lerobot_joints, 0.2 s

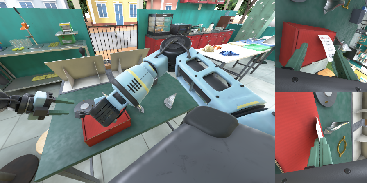R joints 124 20 -115 121 -132 80 24, 500 -66 1004, 71 -4 -70, 70 -4 71, 0. L joints 93 35 -68 82 -71 64 40, 577 79 1035, 6 -75 -66, 1 -66 75, 56. Torso joints 463. Base. Head -33 41. Camera 148 -47 1389, 63 -41 -65, -55 -84 0
{"right_j1.pos": 124.5, "right_j2.pos": 20.1, "right_j3.pos": -114.8, "right_j4.pos": 120.9, "right_j5.pos": -132.4, "right_j6.pos": 80.2, "right_j7.pos": 24.3, "right_grip.pos": 0, "left_j1.pos": 92.6, "left_j2.pos": 35.0, "left_j3.pos": -68.2, "left_j4.pos": 81.9, "left_j5.pos": -71.2, "left_j6.pos": 64.4, "left_j7.pos": 40.1, "left_grip.pos": 51, "t1.pos": 462.9, "forward.pos": 0.0, "left.pos": 0.0, "turn_left.pos": 0.0, "pan.pos": -33.2, "tilt.pos": 40.8}

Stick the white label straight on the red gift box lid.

{"right_j1.pos": 122.5, "right_j2.pos": 19.3, "right_j3.pos": -115.9, "right_j4.pos": 122.9, "right_j5.pos": -135.0, "right_j6.pos": 82.1, "right_j7.pos": 27.5, "right_grip.pos": 0, "left_j1.pos": 92.7, "left_j2.pos": 35.0, "left_j3.pos": -68.2, "left_j4.pos": 81.9, "left_j5.pos": -71.2, "left_j6.pos": 64.4, "left_j7.pos": 40.2, "left_grip.pos": 51, "t1.pos": 463.1, "forward.pos": -0.1, "left.pos": 0.1, "turn_left.pos": 0.0, "pan.pos": -33.2, "tilt.pos": 40.8}
